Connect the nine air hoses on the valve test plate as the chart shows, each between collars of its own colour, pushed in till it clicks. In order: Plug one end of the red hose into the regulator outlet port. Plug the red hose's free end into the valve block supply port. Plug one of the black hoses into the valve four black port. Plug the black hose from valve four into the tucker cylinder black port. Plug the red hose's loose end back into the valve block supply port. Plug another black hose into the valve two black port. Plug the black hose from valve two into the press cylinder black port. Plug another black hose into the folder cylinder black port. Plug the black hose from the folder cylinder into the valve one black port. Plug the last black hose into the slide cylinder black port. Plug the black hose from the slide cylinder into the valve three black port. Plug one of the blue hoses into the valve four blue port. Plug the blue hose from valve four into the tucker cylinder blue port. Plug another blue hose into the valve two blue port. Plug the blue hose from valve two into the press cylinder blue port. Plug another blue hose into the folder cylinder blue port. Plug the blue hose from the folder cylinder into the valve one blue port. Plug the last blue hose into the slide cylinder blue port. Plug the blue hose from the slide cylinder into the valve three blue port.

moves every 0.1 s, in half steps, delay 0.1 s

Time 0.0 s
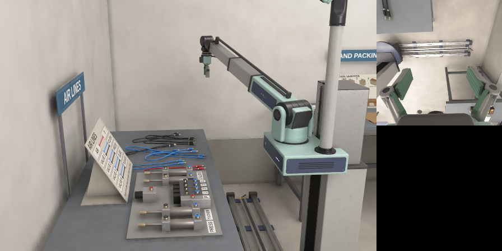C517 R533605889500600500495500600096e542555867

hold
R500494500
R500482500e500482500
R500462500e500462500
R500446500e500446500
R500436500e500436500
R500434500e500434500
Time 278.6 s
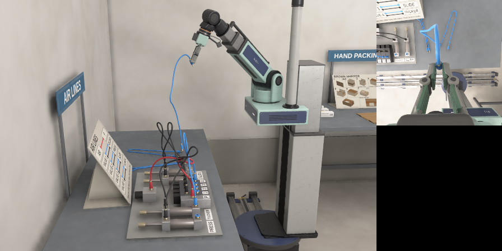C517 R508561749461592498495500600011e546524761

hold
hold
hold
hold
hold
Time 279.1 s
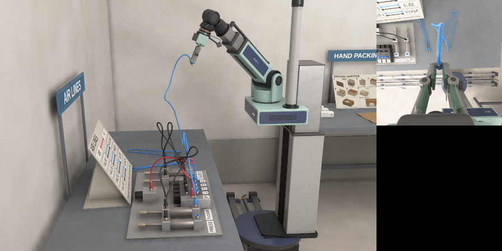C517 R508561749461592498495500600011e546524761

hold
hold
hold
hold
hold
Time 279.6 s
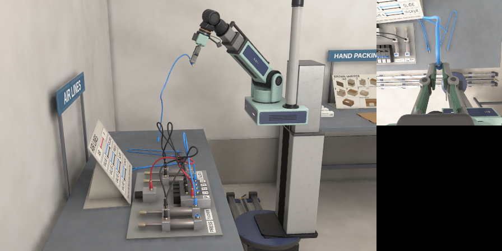C517 R508561749461592498495500600011e546524761

hold
hold
hold
hold
hold
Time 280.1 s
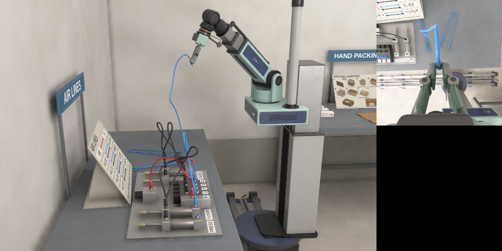C517 R508561749461592498495500600011e546524761

hold
hold
R499544499
R496590496
R494628492
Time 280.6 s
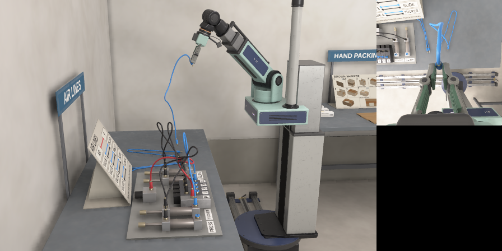C517 R508564748461592498495500600011e546530761

R493634487500500500500
R491634480
R489632473500500497500
R486628459
R486622448500502494500
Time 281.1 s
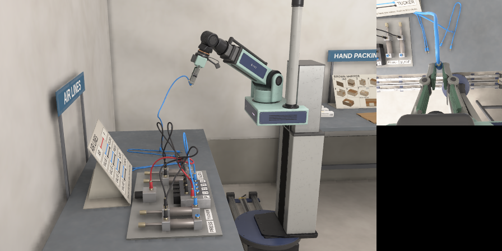C517 R506593745462592498495500600011e545554758

R488616434
R491610422498502496500
R499604414499502499500
R506598409499500501500
R516592405499500507500
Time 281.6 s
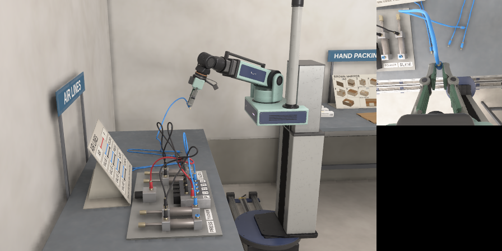C517 R504619727464593499497500600011e543572744

R524586399499498510500
R532578393498498514500
R535568387499498516500
R536556383499500516500
R535548379498500514500
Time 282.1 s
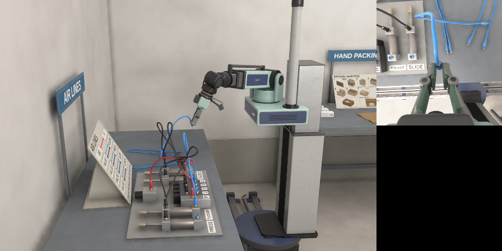C517 R509635707456590499496499600011e551587725

R535542376498498514500
R536538374498498514500
R537538373499498516500
R537538373499498516500
R536540374499498516500
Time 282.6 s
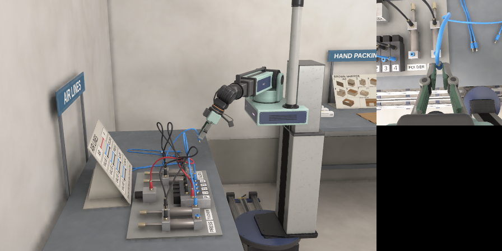C517 R517644680446584498495500600011e561597701

R536540374499498516500
R533542375499498516500
R529544373499498516500
R520544373499498516500
R509546374498498514500
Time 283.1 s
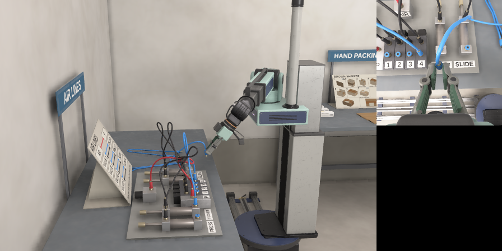C517 R524653653437577497495499600011e569608676

R491548376499500513500
R474550379498500511500
R453548398500500508500
R438546423500500506500
R435538452
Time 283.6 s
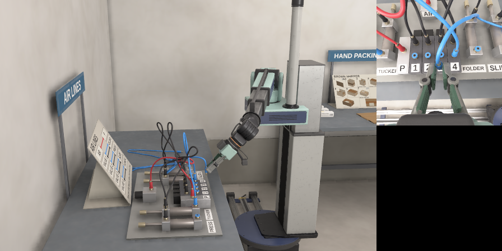C517 R519664627430571497495499600011e566620653

R444528475499500501500
R464516491
R483508498
hold
hold
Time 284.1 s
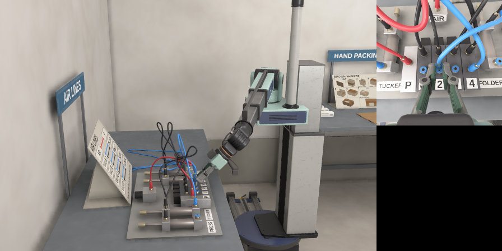C517 R511668624430571496495500600011e559624649

R500500500
hold
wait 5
R500504500
R501510499500500503500
R501514499
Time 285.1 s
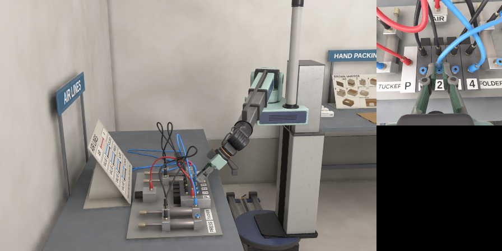C517 R511669624429570496495500600011e560624649

R501516499
R500514500
R500514500
hold
hold
